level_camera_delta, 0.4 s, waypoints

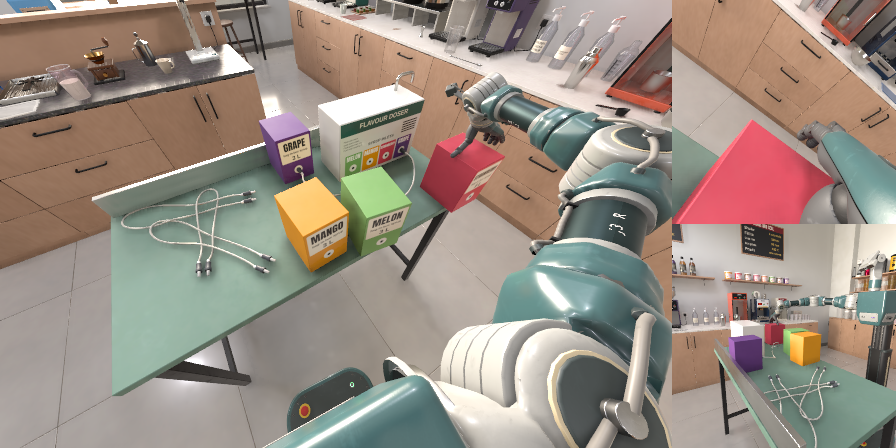R 426 433 625, -1 100 0, 85 1 52, 96, tips 13 -36 105, 21 130 107, 4 130 108, -12 130 105, -30 123 85. Base. Camera 612, 0 80 61, 100 0 0

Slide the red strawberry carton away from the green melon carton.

R501501500500500500500t502498498i500500500m500500500r500500500l500501498 B500500500
